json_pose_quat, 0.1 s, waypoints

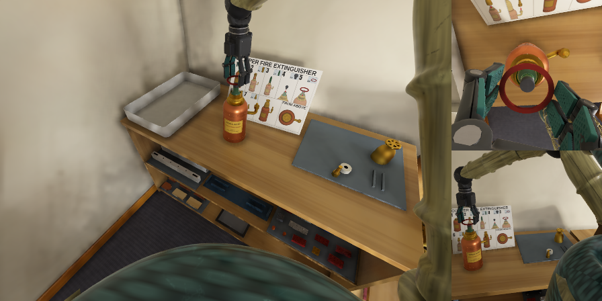R 821 112 302, 0 0 -100, -64 -77 0, 72. Camera 128 15 656, 66 13 -74, 20 -98 0
{"arm": {"position": [0.821, 0.112, 0.302], "rotation": [0.001, 0.940, -0.340, -0.001], "gripper": 0.072}}

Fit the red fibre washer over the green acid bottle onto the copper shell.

{"arm": {"position": [0.822, 0.111, 0.284], "rotation": [0.002, 0.939, -0.345, -0.002], "gripper": 0.062}}
